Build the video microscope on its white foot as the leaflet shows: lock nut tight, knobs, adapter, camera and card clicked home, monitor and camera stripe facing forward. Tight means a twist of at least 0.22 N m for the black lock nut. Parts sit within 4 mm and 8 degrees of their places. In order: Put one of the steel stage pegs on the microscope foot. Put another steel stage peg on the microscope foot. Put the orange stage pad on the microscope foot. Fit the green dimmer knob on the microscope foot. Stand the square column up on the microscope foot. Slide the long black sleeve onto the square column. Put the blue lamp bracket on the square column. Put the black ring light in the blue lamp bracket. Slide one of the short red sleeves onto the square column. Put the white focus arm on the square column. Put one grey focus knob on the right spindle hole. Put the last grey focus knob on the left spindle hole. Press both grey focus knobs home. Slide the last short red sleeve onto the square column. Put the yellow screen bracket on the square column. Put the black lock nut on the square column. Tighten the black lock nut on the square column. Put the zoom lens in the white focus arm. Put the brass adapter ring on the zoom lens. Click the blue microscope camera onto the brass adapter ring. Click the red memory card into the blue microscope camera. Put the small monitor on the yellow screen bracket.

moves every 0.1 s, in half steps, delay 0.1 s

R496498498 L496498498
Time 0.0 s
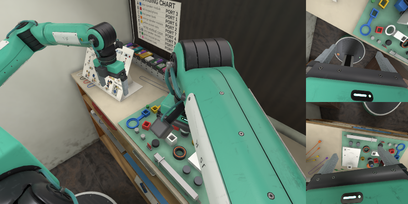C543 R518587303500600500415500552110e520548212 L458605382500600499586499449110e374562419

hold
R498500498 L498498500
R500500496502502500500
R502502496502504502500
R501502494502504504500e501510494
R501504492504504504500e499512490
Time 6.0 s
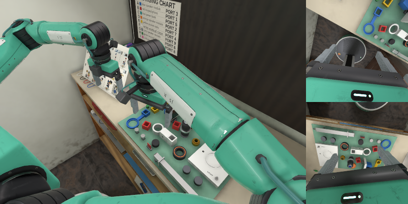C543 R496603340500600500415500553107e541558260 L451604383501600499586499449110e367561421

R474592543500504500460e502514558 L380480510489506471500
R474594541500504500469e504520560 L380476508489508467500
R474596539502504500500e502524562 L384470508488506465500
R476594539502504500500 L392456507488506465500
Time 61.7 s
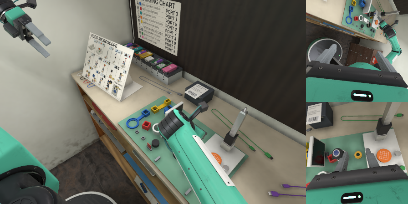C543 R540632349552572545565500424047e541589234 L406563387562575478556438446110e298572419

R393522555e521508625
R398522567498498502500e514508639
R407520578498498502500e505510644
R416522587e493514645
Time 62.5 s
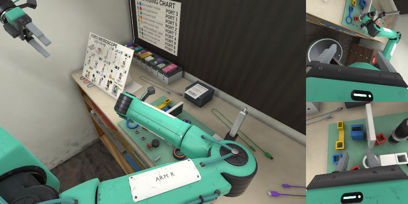C543 R500643384549574546568500427047e542594292 L406563387562575478556438446110e298572419

R447528568
R464532544500498500500e473518551
R480528522e485514526
R493512507502498502500e493508509
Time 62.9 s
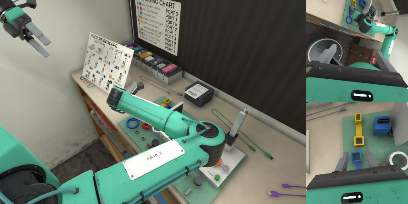C543 R490650398549574546569499428047e533599312 L406563387562575478556437446110e298572419

Re500500500
hold
hold
R500506500
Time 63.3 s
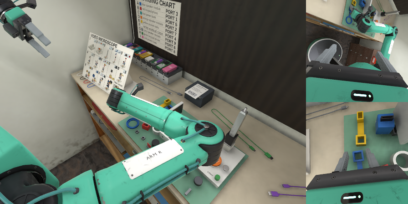C543 R489651398548574546569500428047e533599313 L406563387562575478556438446110e298572419

R502516500
R502520498
R500520498
R500518498
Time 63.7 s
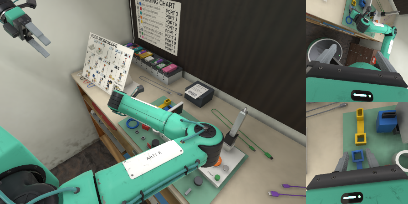C543 R490654398548574546569500428047e533601313 L406563387562575478556437446110e298572419

R500516498
R500510498
R500506498500500500460
R500502498500500500460
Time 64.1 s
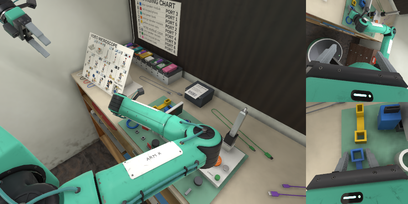C543 R490658399548574546569500428047e532603313 L406563387562575478556437446110e298572419

R500500498500500500461
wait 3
R500498498
R500492498
R502482496
R509458493
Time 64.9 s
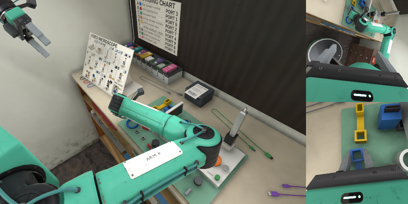C543 R489658399548574546569500428032e532603313 L406563387562575478556437446110e298572419

R519436486
R539424472500502500500
R562420459e534452436
R577426450500502500500e538456416
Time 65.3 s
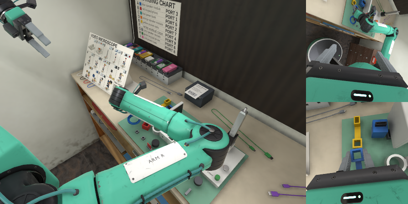C543 R494645395548574546569500428032e536597307 L406563387562575478556437446110e298572419

R583434445500502500500e535464406 Le500500500
R585442445500504500500e530472404
R587440445e522474401
R587442445e516478402
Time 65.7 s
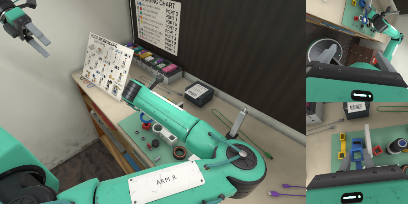C543 R512631384549574545568500427032e543589287 L406563387562575478556438446110e297571419

R587442445500502500500e510484404
R585442445e505482409 Le506504503
R585442445500502500500
R585440445500504498500
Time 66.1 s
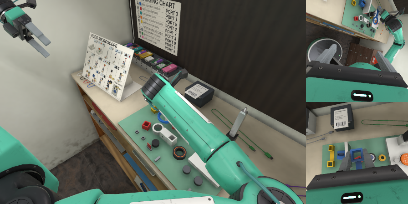C543 R531618372549575545567500426032e546584265 L406563387562575478556438446110e297572419

R585440445
R585440445500502500500
R585440447500502500500
R585442447
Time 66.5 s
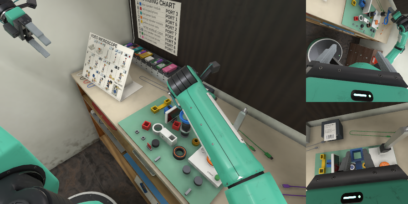C543 R551605360550575544566500425032e544583247 L406563387562575478556438446110e298572419

R583442447500504498500
R575452450
R564466457
R545486471502502500500
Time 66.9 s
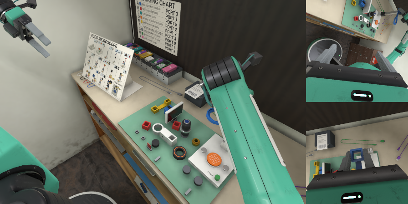C543 R569593348551574543564500423032e542583237 L406563387562575478556438446110e298572419

R526500483
R511504491
hold
hold
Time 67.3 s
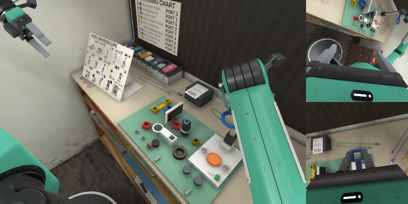C543 R577592344551574543564500423032e541584233 L407563387562575478556438446110e298572419

hold
R496508500
R496518500498500500500
R498520500
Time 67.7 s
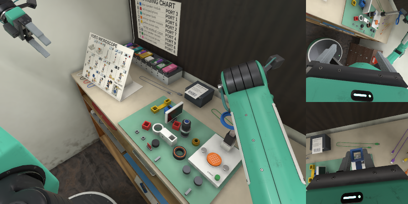C543 R576594344552574543564500423032e541584233 L406563387562575478556438446110e298572419

R498520500
R496520498
R498526498
R498550498
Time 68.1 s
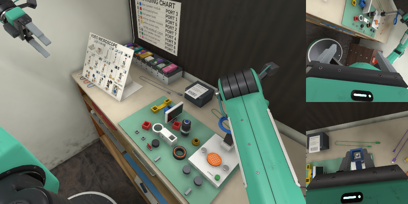C543 R576599344552575542564500423032e541585232 L406563387562575478556438446110e298572419

R498574498e495506486
R498584498
R498582498
R498576498
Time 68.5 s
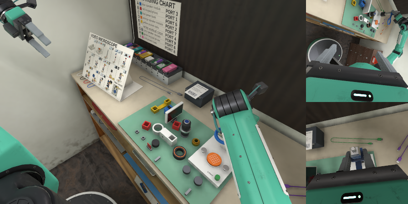C543 R576616344552575542564500423032e540586229 L406563387562575478556438446110e297571419

R498558500
R496540500
R496528498
R498518498
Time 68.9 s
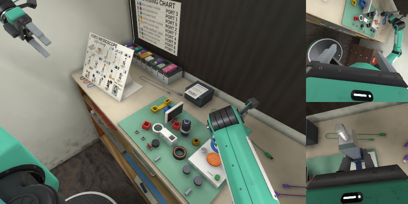C543 R576628344552574542564500423032e539588228 L407563387562575478556438446110e297572419

R498510498
hold
R498500498
R498500498500500502500
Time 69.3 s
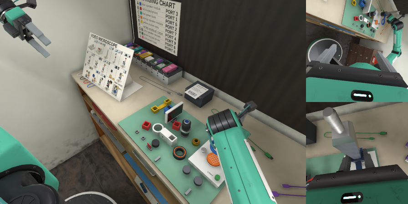C543 R576631344552574542564500423032e539589228 L406563387562575478556438446110e297571419

hold
hold
R498500500500500500515
hold
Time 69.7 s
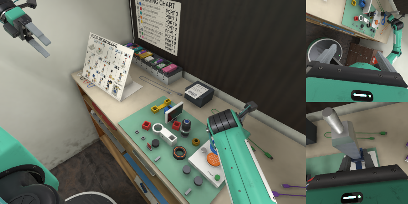C543 R576631344551574543564500423032e539589228 L406563387562575478556438446110e297572419

hold
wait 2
R496496498
R494492497
R489484491
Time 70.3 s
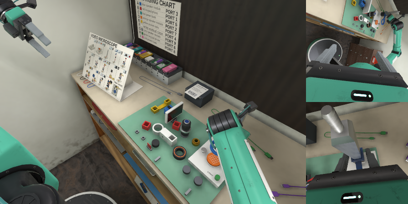C543 R576631344551575543564500423047e539589228 L406563387562575478556438446110e297572419

R482474486
R480470482
R476472482500502502500
R456476484499512514500
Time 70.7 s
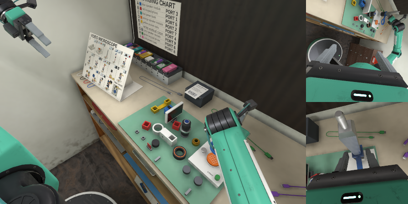C543 R573626341551574543564500423047e538588225 L406563387562575478556438446110e297572419

R432482487499524528524
R405492492500534538500
R383502498499544546500e517490547 Le502502500
R375512501495548547500
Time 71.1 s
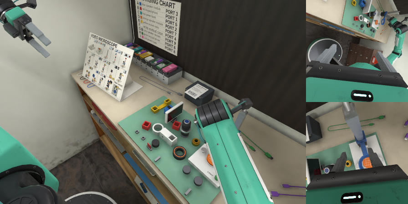C543 R559623339543583535549511414070e539588227 L406563387562575478556438446110e297572419

R377522500491550545500
R391552499488552543500
R411576499486554540500
R443592496484550536500
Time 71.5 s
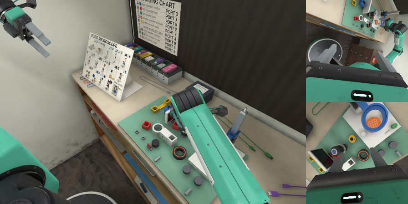C543 R534629339523596518508517402071e543586239 L406563387562575478556438446110e298572419

R471594495483546532500
R487578495486538524500
R491556495489528515500e504508518
R496528496495514509500
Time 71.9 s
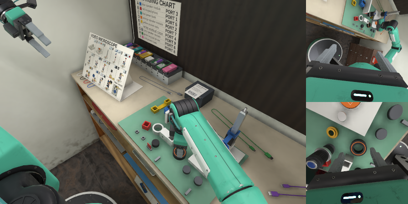C543 R526649339503600502471503404071e544591247 L406563387562575478556438446110e297572419

R498506498
hold
hold
hold
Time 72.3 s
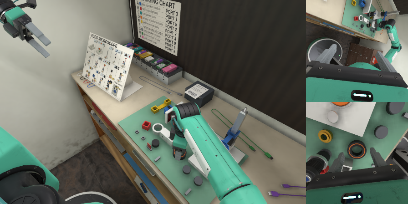C543 R525653339500600500465500406071e544591248 L406563387562575478556438446110e297572419

hold
R498506500
R498516500
R498522498
R498522498
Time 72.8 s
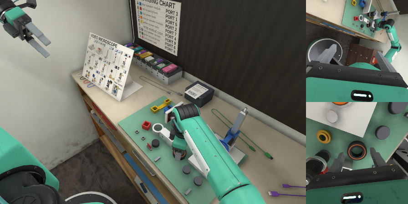C543 R525655339500600500465500406071e545592248 L406563387562575478556438446110e297572419

R498514500
R498506500
hold
hold
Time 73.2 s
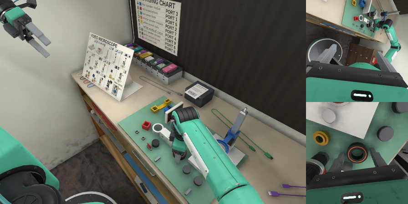C543 R525659339500600500465500406071e545593249 L406563387562575478556438446110e297572419

R500498498500500500460
R500498498500500500460
R498498498500500500460
R498498498500500498490
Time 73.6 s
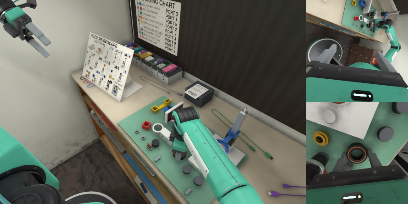C543 R525659339500600500465500406055e545593248 L406563387562575478556438446110e297572419

R498498498500500498490
R498498498500500500490
hold
R500492500
R500482500
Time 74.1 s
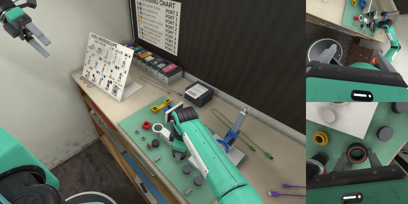C543 R525658339500600500465500406055e545593249 L406563387562575478556438446110e297572419

R498458498500496502500
R498434498502492502500
R506410495502488504500
R517398492502486504500
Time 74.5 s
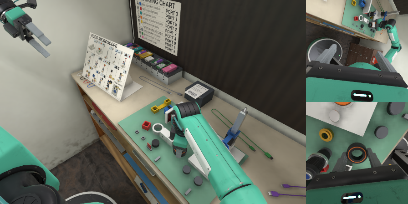C543 R525650339499600501468500405055e544591248 L406563387562575478556438446110e297572419

R541406486502486504500
R564420477502484504500
R586442471502486504500
R593464468502486504500e493492475
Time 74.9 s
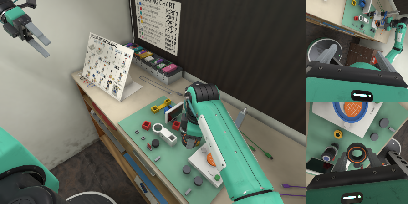C543 R534630336496600502479501402055e543587242 L406563387562575478556438446110e297572419

R589482471502488504500e494492481
R574492476502490502500
R551504483502492500500
R527512491502494500500
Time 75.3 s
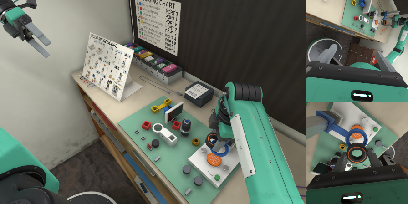C543 R554625330492600504489503401055e542586237 L406563387562575478556438446110e297572419

R510510497
hold
R498498498
hold
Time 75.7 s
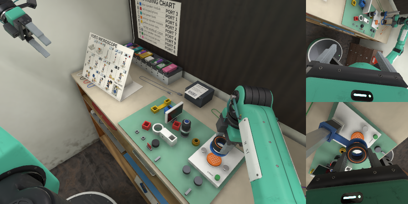C543 R558627328492600504491504400055e542586236 L406563387562575478556438446110e297572419

R498498498
R498504500498500500500
R498510500
R498508500
R498506498
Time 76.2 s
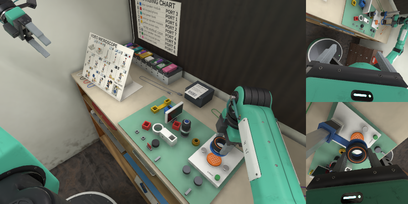C543 R558628329491600503491503400055e542587237 L406563387562575478556438446110e297572419

R500502498
R502500498500500498500
R502500500499500492500
R498502500499500488500
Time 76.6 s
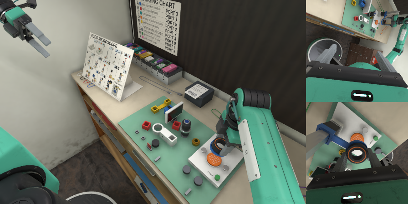C543 R558630328492600503491503400055e542587237 L406563387562575478556438446110e297572419

R498502500501500486500
R498502500501500486500
R496502498
R496502498
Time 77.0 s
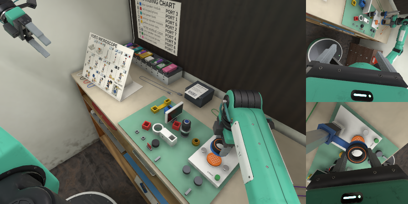C543 R558631329502600503491503400055e542587236 L406563387562575478556438446110e297572419

hold
hold
R498498498500500498516
hold
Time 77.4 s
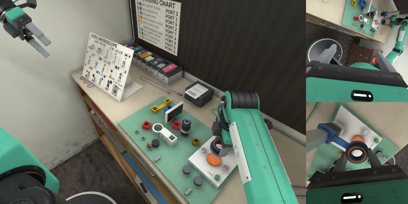C543 R558631329503600503492503400055e542587236 L406563387562575478556438446110e297572419

hold
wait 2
R498496498
R498492498
R498478498
